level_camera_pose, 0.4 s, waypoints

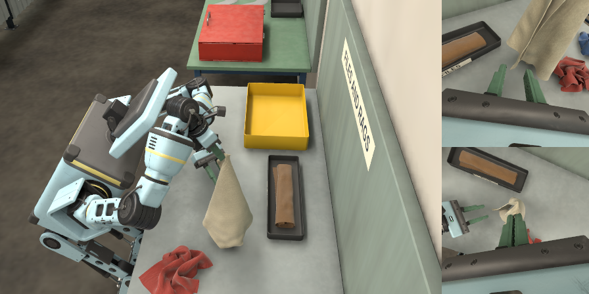R -25 888 988, 47 88 4, 44 -19 -87, 2. L -28 1103 1101, 47 57 -68, -82 -1 -57, 32. Base. Camera 1276, -2 65 76, 100 3 0
R494722497547588504544481413002 L493776525547557432418499443032 B500500500

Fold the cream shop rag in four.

R494722497547588504545481413000 L496780521547557432418499443031
